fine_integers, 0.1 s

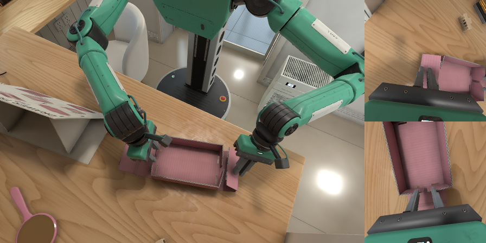R 655 160 62, -6 24 -97, 95 32 2, 32. L 578 423 66, 53 -8 -85, 31 -91 28, 9. Base. Camera 806 335 707, -41 -21 -89, -48 88 2
65510,16038,6210,-17156,-23875,-2339,3227,57773,42274,6624,27943,5607,7725,927,0,0,0

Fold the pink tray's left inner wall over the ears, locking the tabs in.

65356,16150,4575,-17158,-23874,-2098,3420,58567,40301,7306,27969,5604,7677,2492,7,-6,-7
